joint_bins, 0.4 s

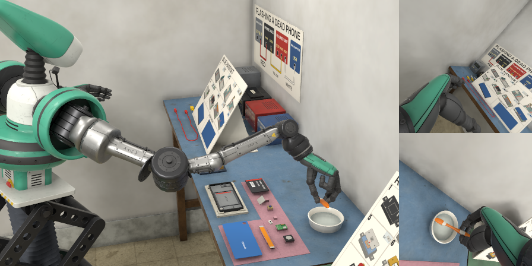R joints 55 62 -19 59 28 -76 21, 521 -709 98, -21 -20 -96, 69 -72 -1, 7, tips 15 35 124, 23 56 125, 6 58 125, -10 43 56, -22 42 51. L joints -26 35 37 132 84 -36 48, 452 311 160, 50 -82 -27, -85 -52 1, 96, tips 15 12 123, 21 -106 124, 4 -106 125, -13 -107 122, -28 -104 102. Torso joints 203. Base. Camera -486 -1371 842, 59 69 -42, 75 -67 -4

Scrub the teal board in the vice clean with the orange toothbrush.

148 121 123 100 118 138 114 0 128 128 128 128 128 128 128 128 128 128 128 128 128 128 128 128 128 128 128 128 128 128 255 128 128 128 128 128 128 128 128 128 128 128 128 128 128 128 128 128 128 128
